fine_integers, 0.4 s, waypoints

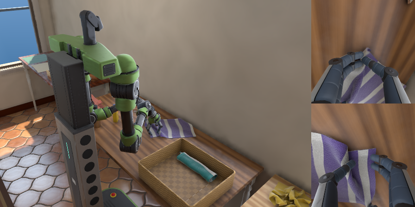R 445 -23 829, 0 0 -100, -93 38 0, 35, tips 0 -27 145, 12 25 146, -12 25 146. L 510 164 834, 17 1 -99, 98 7 17, 0, tips 0 6 142, 12 -8 145, -12 -7 144. Base. Camera -565 -1195 1920, 58 66 -48, 76 -65 1
44515,-2293,82925,-17526,26030,12,3489,0,-2681,14529,1152,2527,14641,-1152,2510,14629,50990,16383,83388,20625,22061,1916,0,0,565,14201,1152,-753,14464,-1152,-717,14423,0,0,0

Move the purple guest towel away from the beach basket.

44690,-2369,81791,-17529,26043,12,3509,0,-2690,14525,1152,2539,14635,-1151,2522,14611,50983,16383,83389,20624,22062,1918,0,0,-959,13351,1152,588,13842,-1151,535,13852,0,-3,2
